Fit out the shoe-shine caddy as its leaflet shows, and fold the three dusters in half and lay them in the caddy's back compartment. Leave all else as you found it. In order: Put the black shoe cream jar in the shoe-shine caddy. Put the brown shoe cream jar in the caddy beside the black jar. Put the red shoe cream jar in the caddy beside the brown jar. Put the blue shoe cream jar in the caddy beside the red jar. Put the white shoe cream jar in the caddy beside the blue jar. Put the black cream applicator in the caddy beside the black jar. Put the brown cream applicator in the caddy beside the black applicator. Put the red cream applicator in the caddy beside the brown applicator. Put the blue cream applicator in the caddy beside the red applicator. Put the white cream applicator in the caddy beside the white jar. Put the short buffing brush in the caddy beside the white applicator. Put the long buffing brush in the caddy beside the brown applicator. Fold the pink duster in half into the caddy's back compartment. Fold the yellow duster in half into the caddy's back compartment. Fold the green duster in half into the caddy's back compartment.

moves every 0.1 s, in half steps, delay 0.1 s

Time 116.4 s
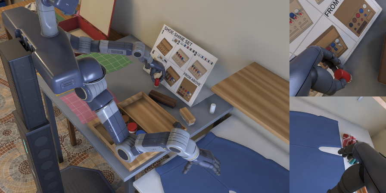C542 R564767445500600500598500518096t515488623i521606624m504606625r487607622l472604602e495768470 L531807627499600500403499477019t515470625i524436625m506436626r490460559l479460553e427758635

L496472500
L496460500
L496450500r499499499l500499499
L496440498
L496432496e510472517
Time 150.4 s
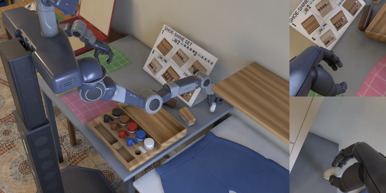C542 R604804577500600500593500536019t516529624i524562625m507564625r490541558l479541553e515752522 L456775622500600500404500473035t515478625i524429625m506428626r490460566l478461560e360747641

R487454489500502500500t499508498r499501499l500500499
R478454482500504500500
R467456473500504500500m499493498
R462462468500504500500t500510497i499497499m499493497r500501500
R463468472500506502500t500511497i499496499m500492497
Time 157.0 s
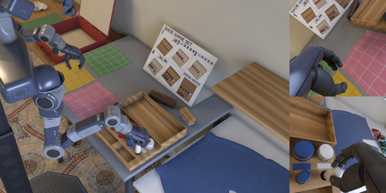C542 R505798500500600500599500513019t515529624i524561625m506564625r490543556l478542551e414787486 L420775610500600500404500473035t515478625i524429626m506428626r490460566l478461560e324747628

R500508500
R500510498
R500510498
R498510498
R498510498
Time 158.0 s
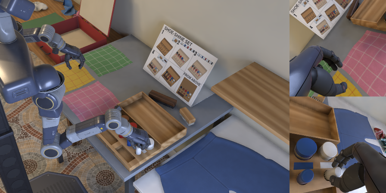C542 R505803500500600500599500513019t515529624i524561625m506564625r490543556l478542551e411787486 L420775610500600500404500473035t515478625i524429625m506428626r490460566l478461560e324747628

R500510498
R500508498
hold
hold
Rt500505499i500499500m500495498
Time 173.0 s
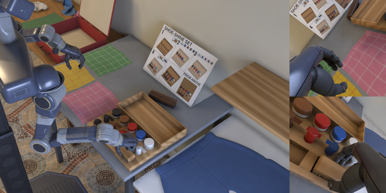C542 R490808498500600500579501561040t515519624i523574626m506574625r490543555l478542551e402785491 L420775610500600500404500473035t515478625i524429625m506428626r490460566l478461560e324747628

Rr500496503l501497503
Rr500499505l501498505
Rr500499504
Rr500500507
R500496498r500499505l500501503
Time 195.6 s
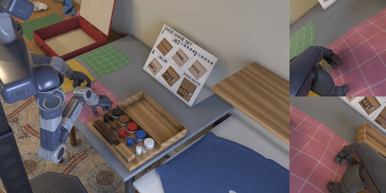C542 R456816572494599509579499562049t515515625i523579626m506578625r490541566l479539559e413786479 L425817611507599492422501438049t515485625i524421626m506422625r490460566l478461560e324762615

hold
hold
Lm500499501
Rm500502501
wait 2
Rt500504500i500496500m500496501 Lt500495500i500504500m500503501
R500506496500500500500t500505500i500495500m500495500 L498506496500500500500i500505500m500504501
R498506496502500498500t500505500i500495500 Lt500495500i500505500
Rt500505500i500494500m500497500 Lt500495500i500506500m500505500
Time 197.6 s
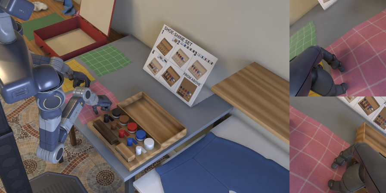C542 R455816572495599510579498562032t515519625i524557626m506576626r490541566l479539559e412786479 L425817611507599492421501438032t515480624i524443626m506424625r490460566l478461560e323762615

Ri500493499 Li499507499
Ri500493499 L500508500i500507499
Rt501509498i499496498m500497499 Li500505499
Rt502520495i498494497m500491497r500500498l500500498 Lt501488498i499504498m500504499r500500499l501500499
Rt503530491i497491495m499487496r500500497 Lt502477495i497508496m500510498r500500497l501500497
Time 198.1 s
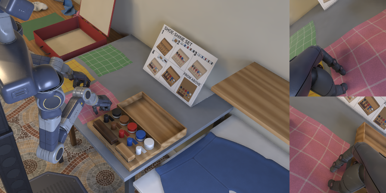C542 R455816571495599510579498562026t515520625i523547624m506575625r490541566l479539559e412786479 L425817611507599492421501438027t515480624i524452625m506424625r490460566l478461560e323762615

Rt503529491i497491496m499488497l501500497 Lt503469491i496510495m500514497
Ri498492497m500492498r500500497 Li497508496m499514497r500500497l501500497
Rt502514495i497490496m500495499r500500497l501501497 L495504494t502484494i498510496m499512497r500500497l501500497
R498498496t503513495i497487494m500495499 L498498496500500500500t503485494i499513494r500500497
Rt503514495i494490495m500494499r500500497l500500498 Lt504484494m500505499r500500497l500500498
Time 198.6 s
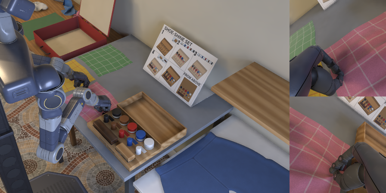C542 R456817572495599510579498562000t514543619i525545624m506561621r490540562l480539556e411786478 L426817611507599492421501438001t514461621i519453624m506438621r490460562l479461556e324763615

Rt504514495l500500498 Lt504483494m500504500r500500497l500500498
Rm500495499r500501497l500500498 Lt504483493l500500498
Rt505514494m500494498 Lt504482493i497512494m500503500r500499498l500499498
Rl500501499 Lm500503500
Rm500493498r499501498l500501499 Lt502507504i502498501m501493505r500500503l500500503
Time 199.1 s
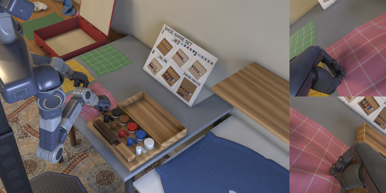C542 R455817572496599510579498562000t513546620i524543623m506559622r491541558l479540552e411786478 L426817611507599492421501438000t513456620i522455624m506444621r490460558l479460552e324763615

Lt503506505i501498501m501497504r500500508l500501508
Rt504514494r499501499l500501499 Lt503510504i501491502m500497503r500500506l500501505
R500500498r500501499 L500498500i500487501r500500503
R500496498m499493497 L500496498t502507501m500497502r500500502l500500502
R500492498t504515493 L500492498t501505501m500496502
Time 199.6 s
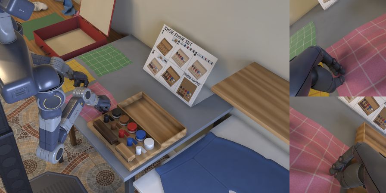C542 R455817572496599510579498562000t514546620i524543623m507558623r490542556l478541551e411786478 L426817611507599492421501438005t515464624i524446626m506442624r491460564l479461558e324762615

R500488500 L500488498t500502501m501497502
R498484500 L500486498t500499500m500499500
R498484498 L498486498t500499500m500501500
R500486496 L498486498m500501499
R500486498 L500486498
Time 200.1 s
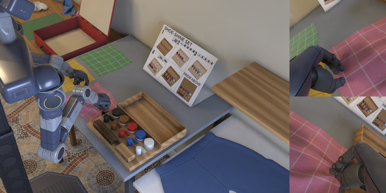C542 R455813572495599510579498562000t514547620i524543623m506558623r490543556l478541551e413786479 L426814611507599492421501438012t515466625i524440626m506440626r491460566l478461560e324762615

R500488498 L500488498
L500492498
R500496498
R500498498
hold
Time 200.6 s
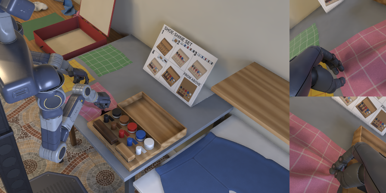C542 R455811572496599510579498562000t514547620i524543623m506558623r490543556l478541551e414787479 L426811611507599492422501438011t515466625i524440626m506440625r491460566l478461560e324762616

hold
L500500496t500508500i500492500m500492500
Lt500516500i500484500m500484500
L500502496502500500500t500523500i500479500m500479500
L500504496i500482500m500483500
L500504496502498502500
L499504494
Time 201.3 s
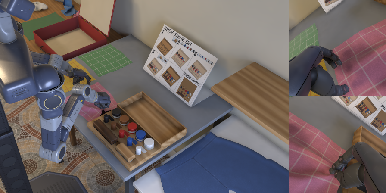C542 R455811572496599510579498562000t514547620i524543623m506558623r490543556l478541551e414787479 L426812611507599493421502438053t515487625i524420626m507419625r491460566l478461560e324762615

L499504494i500499500
L498504496502500500500
L498504496
L499504494502500502500
L499504494
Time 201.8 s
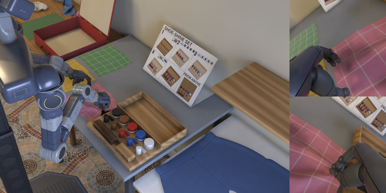C542 R455811572496599510579498562000t514547620i524543623m506558623r490543556l478541551e414787479 L426813610507600494422502438060t515491625i524415626m507416625r491460566l478461560e324763615

L499504494502498502500
L500504496
L499502494502500500500
L499502494502500500500
L499504494
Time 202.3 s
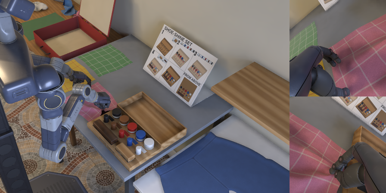C542 R455811572495599510579498562000t514547620i524543623m506558623r490543556l478541551e414787479 L426815609506600496422502437060t515491625i524415626m507416625r491460566l478461560e325764614

L500504496502500502500
hold
hold
hold
L500502498
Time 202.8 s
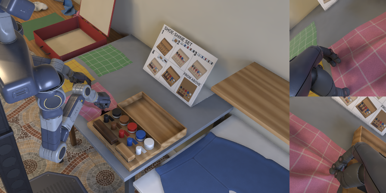C542 R455811572495599510579498562000t514547620i524543623m506558623r490543556l478541551e414787479 L426816609505600497422502437060t515491625i524415626m507416625r491460566l478461560e326765614

L500504498
L500506496
L500508498
L498508498
L498508498
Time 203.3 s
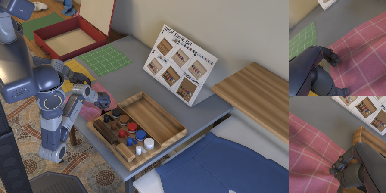C542 R455811572496599510579497562000t514547620i524543623m506558623r490543556l478541551e414787479 L426816609505600497422502437061t515491625i524415626m507416625r491460566l478461560e326765613

Lt501500500
hold
L498506498
L498504498t501500500
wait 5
L498506498m499499500
hold
Lt502500500
hold
L498506500t502501500
hold
Lt501491500i500508499m500508500
Lt501488500i500511499m500512500
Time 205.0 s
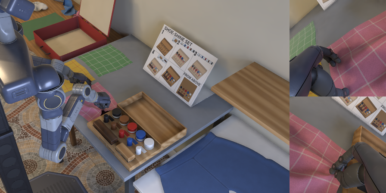C542 R455811572496599510579498562000t514547620i524543623m506558623r490543556l478541551e414787479 L426817608505600497422502437061t515491624i524415626m506415625r491460566l478461560e326765614

L498504500i500512500
Lt501500500i500512500m500512500
Lt501500500i500507501m500509500
Lt501494500i499500500m500501500l500500499
L498506498t501487499i499500499m500503499r500500497l501500497
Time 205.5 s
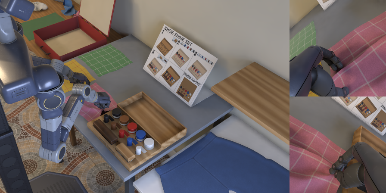C542 R455811572496599510579498562000t514547620i524543623m506558623r490543556l478541551e414787479 L426817609505600497422502437044t515489624i524432625m506429626r491460566l478461560e326765614

Lt501484499i499501499m500503499
Lm500504499l501499497
Lt501486499i500502500m500503499r500500497l501500497
Li500503499m500503499
Lt501487499i500503500r499500497l500500498
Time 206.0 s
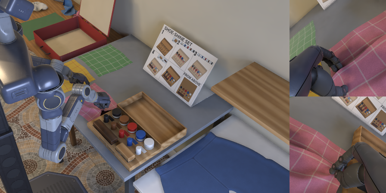C542 R455811572496599510579497562000t514547620i524543623m506558623r490543556l478541551e414787479 L425817608504600497422501437038t514485624i523433625m506432624r491460563l479461557e326765614

L502506504502498498500t501487498m500502500r499500497l500500498
Lm500502500l500500498
Lt502487498i500502500m500502500r500499497l500499498
Lt501488499i500502500m500502500
Li500502500m500502500l500499499
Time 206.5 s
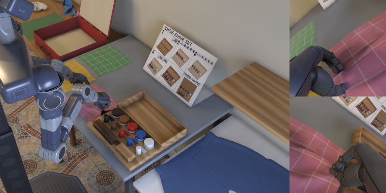C542 R455811572496599510579497562000t514547620i524543623m506558623r490543556l478541551e414787479 L425817608505600497423502436029t514480624i523436625m506436624r490460558l479460553e326765613

Li500502500m500502500r500499499l500499499
Lt501488498i500503500m500503500
Lr500499499l500499499
Lt501488498i500503500m500503500r500498499
Lt501489498i500502499
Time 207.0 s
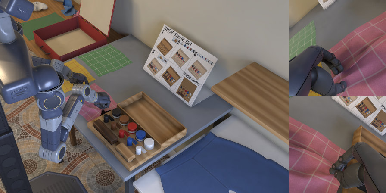C542 R455811572496599510579497562000t514547620i524543623m506558623r490543556l478541551e414787479 L425817608505600497423502436022t514476624i523440625m506439624r490459557l478459551e326765613

Li500502499
Lt501492499m500501500
Lt501495499
Lt501498500i501499501m500500501r499501501l501501501
Lr500501503l501501502
Lt501494499i500501500m500501500r500501504l501501503
Lt501488497i499505498m500504498r500500502
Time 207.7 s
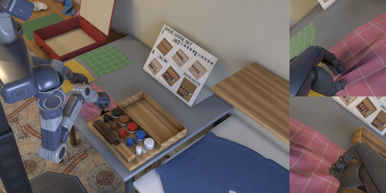C542 R455811572496599510579497562000t514547620i524543623m506558623r490543556l478541551e414787479 L426817608505600497423502436015t515471624i524441625m506442624r490458557l479459552e326765613

Lt502483496i499507498m500506498r500500499l500499500
Lr500499498l500499498
Li500504499m500504499r500499498
Lt501491497i499504499m500504499r500499498
Li499505499l500500499
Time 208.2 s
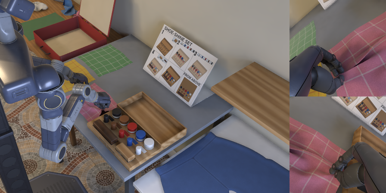C542 R455811572495599510579498562000t514547620i524543623m506558623r490543556l478541551e414787479 L426817609505600497423502436001t516462622i523446623m506446623r490458558l478459552e326765613

Lt501491497m500505498
L498504498t500490497i499505499
L498506498i499505498m499505498
Li499506498m499506498
L498504498t500489496
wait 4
R500498498 L498504498
R500496498 L498502498
R500494498 L498496498
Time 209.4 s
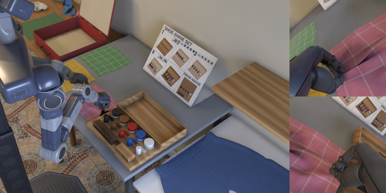C542 R456811572495599510579498562000t514547620i524543623m506558623r490543556l478541551e414787479 L426817609506600497423503436000t516462623i523448624m506447624r490457556l478459551e326765613

R498492498 L498490498
R498488498 L498482498i499506498
R500486498 L498478498t500489496m500505498
R500484498 L500474498
R500482498 L500474498
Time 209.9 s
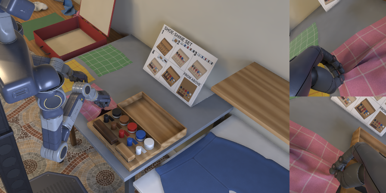C542 R456809572496599510579497562000t514547620i524543623m506558623r490543556l478541551e415787480 L426813609505600497423502436000t516461622i523448624m506449623r490457556l478459551e326765614

R498480498 L500472498t500488496i499507498m500505498
R498480498 L498472496
R500482498 L500472496
R500486498 L500476498i498507497m499506497
R498490498 L500482498t500487495
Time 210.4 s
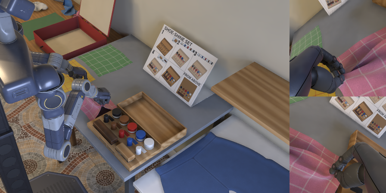C542 R456804572496599510579497562000t514547620i524543623m506558623r490543556l478541551e418787481 L426806609505600497423502436000t517461623i524448625m506449624r490457556l478459551e327765615

R500490498 L500486498
L500488498
R500496498
hold
L500498498
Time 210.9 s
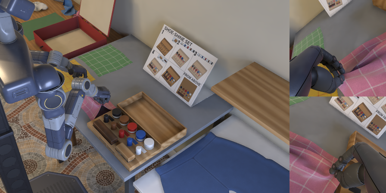C542 R456802572495599510579498562000t514547620i524543623m506558623r490543556l478541551e420787482 L426803609505600497423502436000t516461623i523448625m506449624r490457556l478459551e327765615

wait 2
R500496496 L498496498
R500494498 L500494498
R500488498 L500488498
R500484498 L500484498
R500480498 L500478498
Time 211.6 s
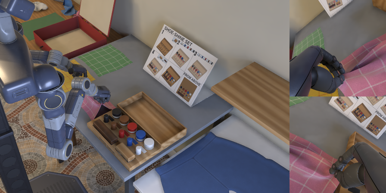C542 R456801572496599510579497562000t514547620i524543623m506558623r490543556l478541551e421787483 L426802609505600497423502436000t516461623i523448625m506449624r490457556l478459551e328765615

R500474500 L500474498
R502468500 L502468500500502500500
R504464500 L502462500t500487496
R502460500 L502460500
R502460500 L502460500i498508497
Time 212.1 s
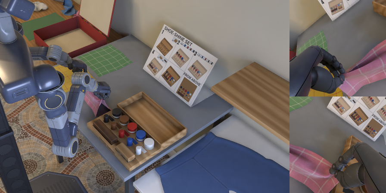C542 R456793572496599510579497562000t514547620i524543623m506558623r490543556l478541551e427787486 L426794609505600497423502437000t516461623i523448625m506449624r490457556l478459551e330765617

R502460500 L502460500
R502460500 L502458500t500487495
R502460500 L502460500i498509497m500506498
R502462500 L502462500
R500466500 L502466500m500506497
